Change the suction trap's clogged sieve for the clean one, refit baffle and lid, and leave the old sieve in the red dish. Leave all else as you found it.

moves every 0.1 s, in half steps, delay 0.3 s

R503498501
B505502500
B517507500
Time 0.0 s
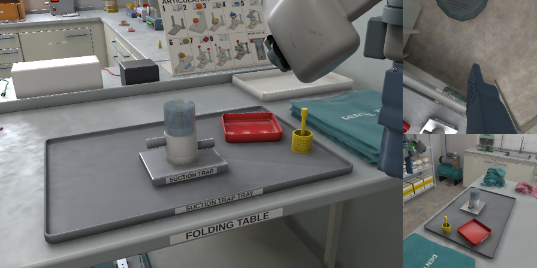C524 R546547335501600500422501438090e601408312

R500498500 B532513500
B541516499
B540516499
B530512499
B515506500
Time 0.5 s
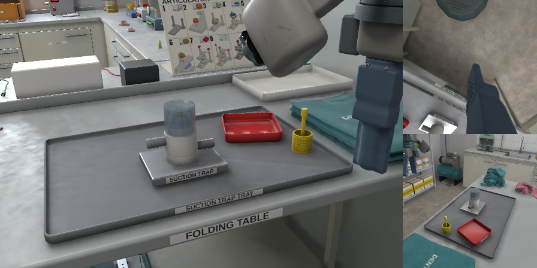C524 R539546339501600500422500438090e595408316

hold
hold
hold
hold
hold
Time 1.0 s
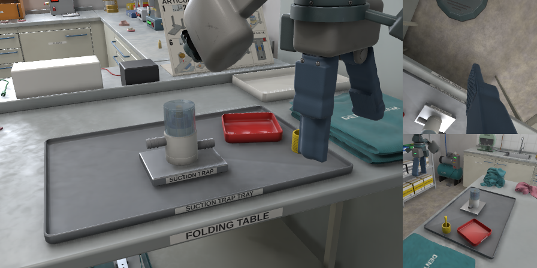C524 R529547345501600500421501438090e584408322

hold
hold
R497482509501500502488
R484468527502498503500
R467464555508494509500
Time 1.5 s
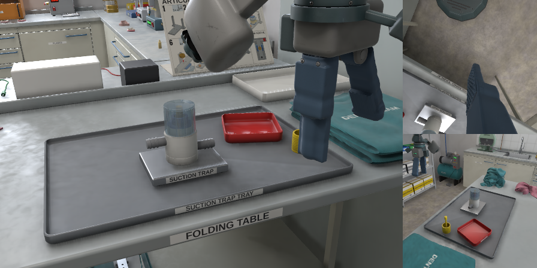C524 R529547345501600500421501438090e584408322

R449468579514492515500
R438474595519490519500
R436480599519488519500
R434486600522488519500
R434488600522488519500
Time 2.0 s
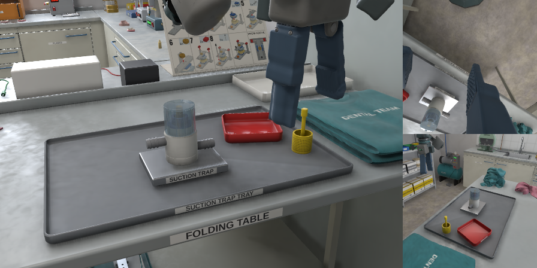C524 R520540357494600506424499435078e585408324

R433490598520490520500
R434492600520490520500
R434494597520490520500
R441494589519490519500
R456496569513494513500
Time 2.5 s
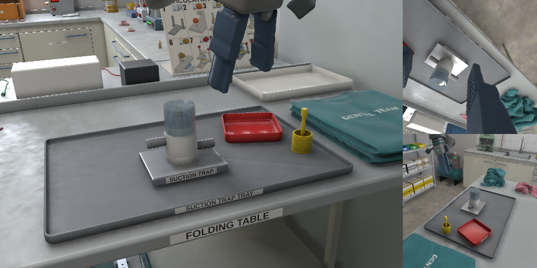C524 R502538383476595521431499427078e579412332

R472496545
R486496523
hold
R503498498501500502500
hold
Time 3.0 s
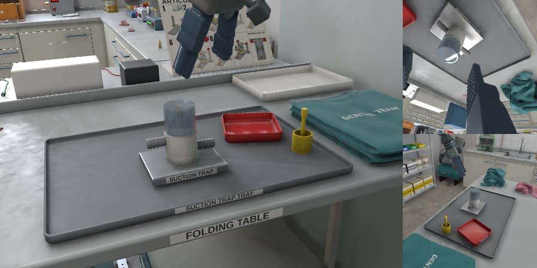C524 R490537400466590528436500423078e572418340

hold
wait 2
R504496500
R504494500
hold
hold
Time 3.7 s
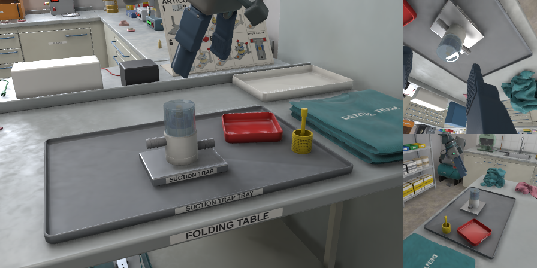C524 R490537401465589529436500423078e572418340

hold
R493506512496504498500
R486514526491512494500
R479522537485520488500
R476522540481526486500
R477524539479528485500
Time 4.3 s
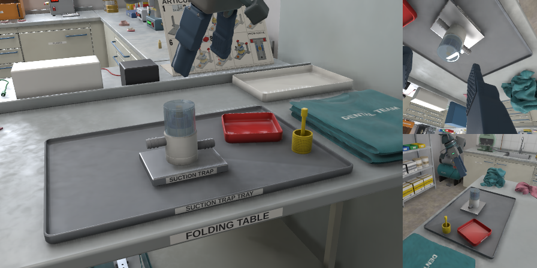C524 R489537402466590529435499424078e571419341

R479526537479528485500
R481530536479528485500
R483534533479528485500
R486542526479528485500
R490548521480528487500
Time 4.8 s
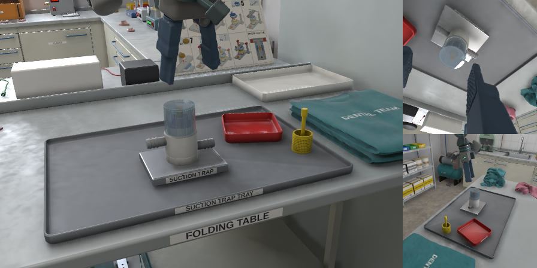C524 R483544412483597518420497440078e560431351

R496560512483522489500
R502566503488514493500
R504560500
R504542500500502500500
R504520500
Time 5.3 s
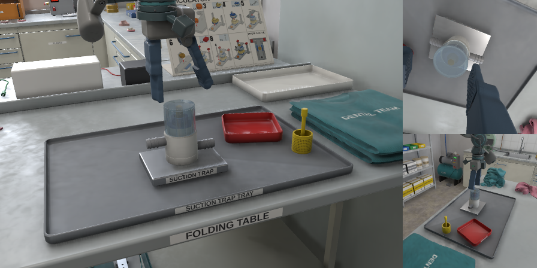C524 R479556419499600502407500462078e548452363

hold
hold
hold
R504496502
R506496506500500500460
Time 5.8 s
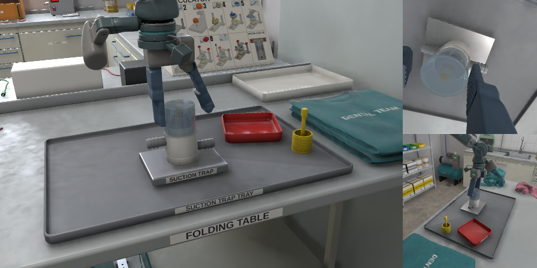C524 R479566419500600500406500465078e546458365

R508496505500500500460
R506496501500500500460
R504496500500500500460
R504496500500500500490
R504496500500500500490
R504496500500500500490
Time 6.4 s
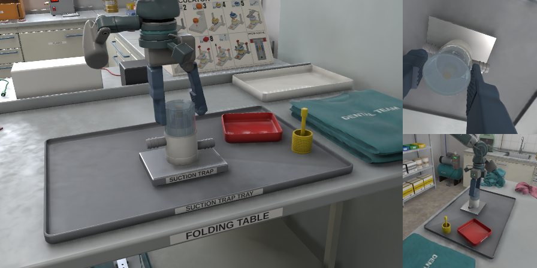C524 R480566419500600500406500465060e546458366

R505500497500490500500
R506502494500476500500
R510502489500454500500
R512502485500434500500
R518500484500412500500
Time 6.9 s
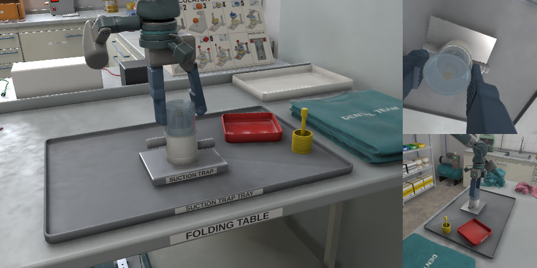C524 R480566419500600500408500461059e546458366

R522500483500396500500
R527498487500388500500
R531496492500388500500
R531496497502388499500
R532496501502388499500
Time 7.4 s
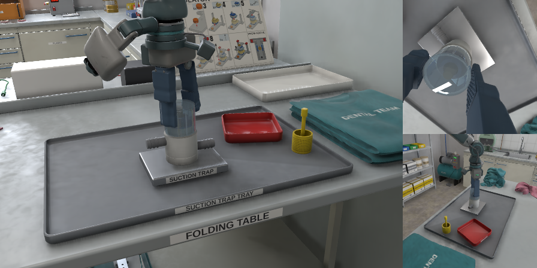C524 R483566416500600500456500410059e548454364

R530496509502388499500
R528496513503388498500
R525496517503388498500
R521496522504388500500
R516496525504388500500
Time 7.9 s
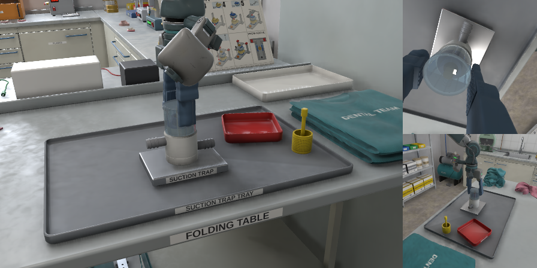C524 R490566416499600499552499415059e552449364

R512496526504388500500
R506496527504388500500
R500496526506392501500
R497496521506410501500
R497496514504434502510
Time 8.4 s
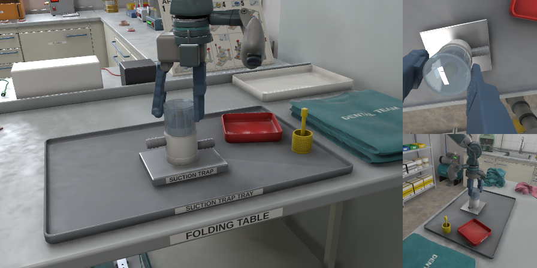C524 R494566422501600498600499499059e553450367

R500496507504464502500
hold
hold
R502498499500504500500
R507498496500522500500
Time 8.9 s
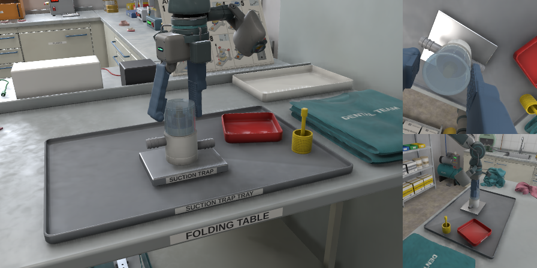C524 R493565426501600499583500556070e553453369

R512498490500548500500
R513496480501578502500
R509496470501602502500
R503496467498614501500
R495498467498616501500
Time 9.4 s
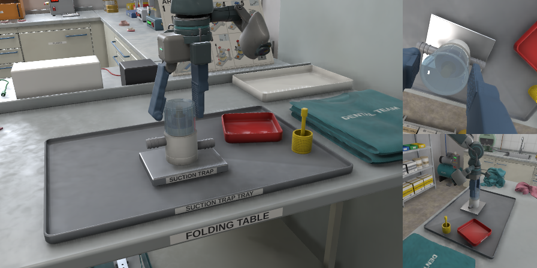C524 R494565425501600500594500535070e554452369

R489498472498616501500
R484498472498616501500
R479498475498618501500
R475498480498618501500
R474498489498616501500
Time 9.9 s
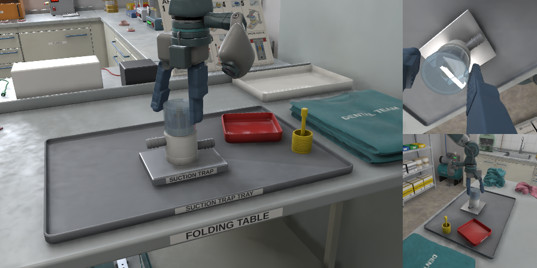C524 R493565417500600500579500439070e553448365

R471496495499616503500
R471496502499616503500
R472496509499616503500
R477498515499616503500
R479496519498616501500
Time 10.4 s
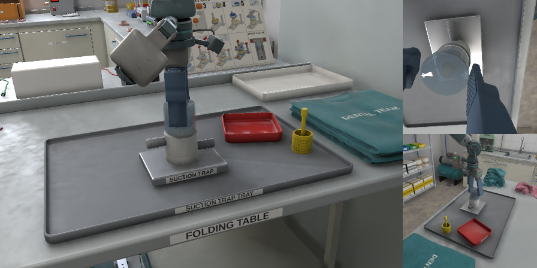C524 R485565414500600500487500401070e550450363

R483498525500616500500
R488496529501616502500
R496498531501616502500
R503496531501616502500
R510498530501616502500
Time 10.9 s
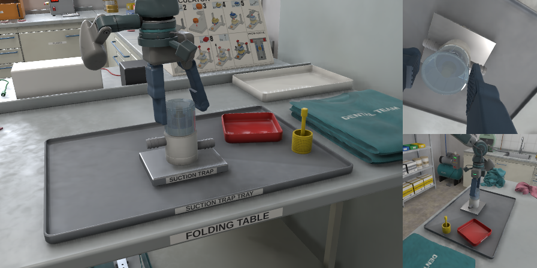C524 R479565419501600500408501462070e546458365

R514496529501616502500
R521498525501616502500
R526498521500616500500
R531496515500616500500
R533496510500616500500
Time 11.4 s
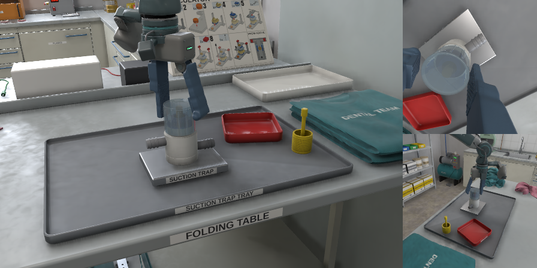C524 R480565427500600500420500561070e547462369

R535496503501616502500
R534498497500612500500
R526496493500592500500
R520498490498566501500
R510496493500536500500
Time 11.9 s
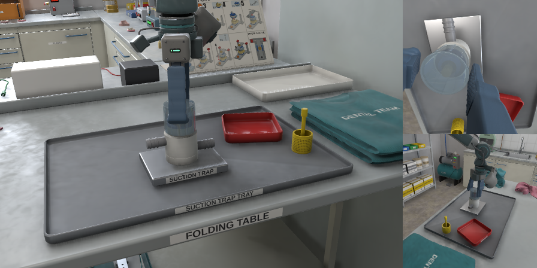C524 R488565430500600500512500599070e550459371

hold
hold
hold
R501498494
R500500493500500500460
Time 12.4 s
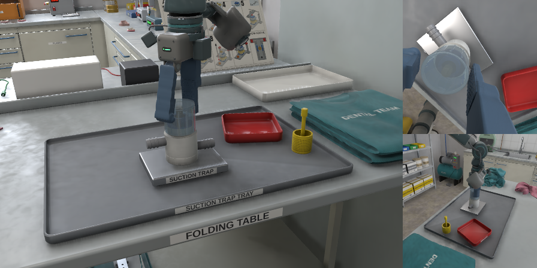C524 R490565429500600500551500586070e552456370

R501500494500500500460
R502498496500500500460
R503498498500500500460
R503498498500500500490
R503498498500500500490
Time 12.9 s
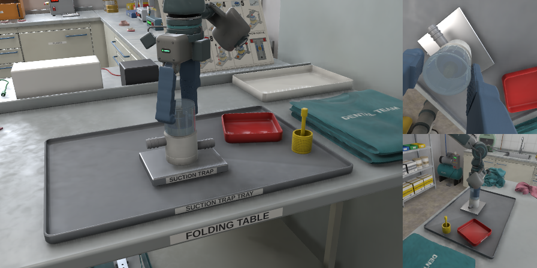C524 R490565428501600500551499586060e552456370

R502498499500496500490
R498498501500476500500
R491498504500448500500
R483498504500418500500
R477498501500396500500
R475498495500386500500
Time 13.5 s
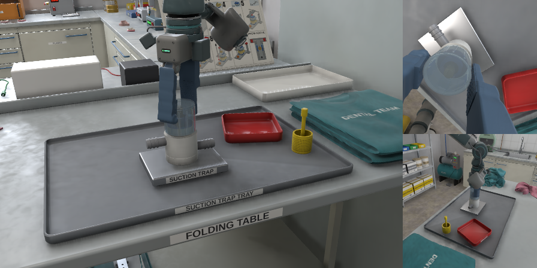C524 R490565428500600500546500589059e551456370

R475498490500384500500
R477498484502384499500
R480498480502384499500
R485498474502384499500
R490498470502382499500
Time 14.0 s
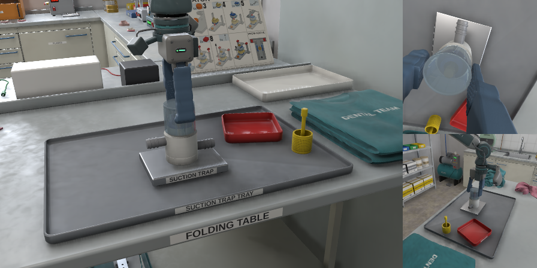C524 R484565429500600500460500592059e549461370

R497498469502382499500
R503498467502384499500
R508498468502384499500
R514498470502384499500
R520498473502384499500
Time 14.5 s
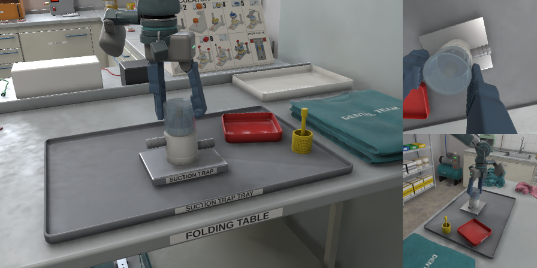C524 R479565424500600500402500521059e546460367

R524498475502386499500
R529498481502386499500
R532498487502384499500
R533498493502384499500
R535498499503384498500
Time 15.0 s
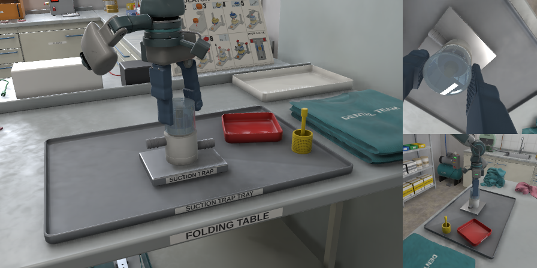C524 R482565416499600500441499419059e548454364

R534498504503384498500
R531498511504384500500
R527496516504386500500
R523496521504384500500
R518496524504384500500
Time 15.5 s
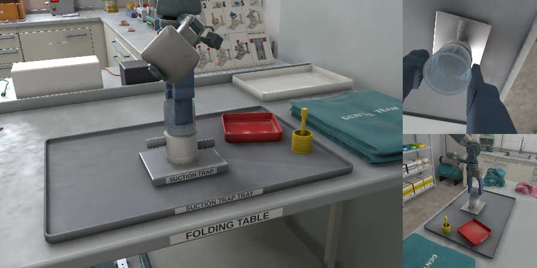C524 R489565415500600498540499408059e551449364

R513496527504384502500
R506496527504384502500
R501496528504388502500
R497496521504408502500
R497498514504434502511
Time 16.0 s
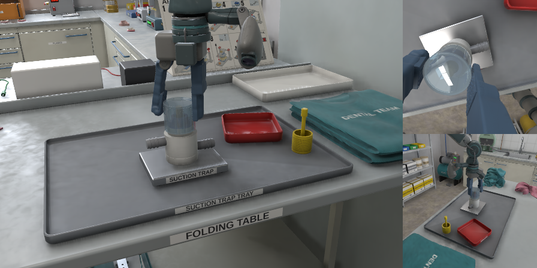C524 R494565421501600498599499488059e553450367

R498498508502464503500
hold
hold
R503496498503504501500
R508496495501522502500
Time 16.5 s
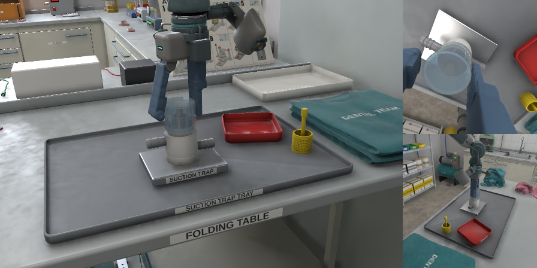C524 R493565426501600499583500556070e553453369

R512496490500546500500
R512496482500578500500
R509498473500602500500
R503498467498614501500
R497496466498618501500
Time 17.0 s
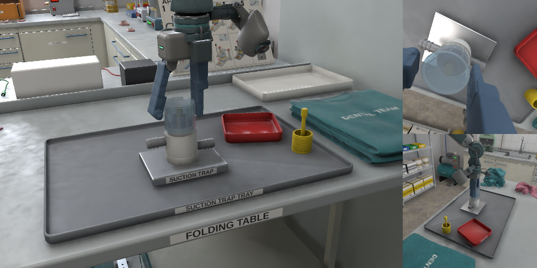C524 R493565425500600500588500548070e554451369

R489496469498618501500
R484498472498616501500
R479498475498616501500
R475498480498616501500
R474498489498616501500
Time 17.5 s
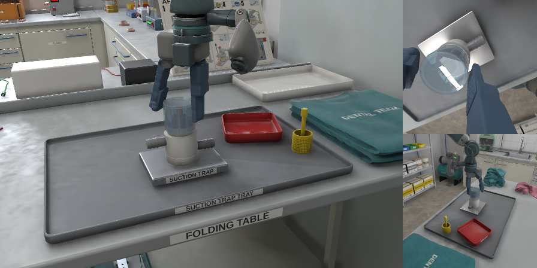C524 R493564418500600500585500448070e554447365

R471498495499616503500
R471496502501618502500
R471496507500618500500
R475498514498616501500
R478498521499616503500
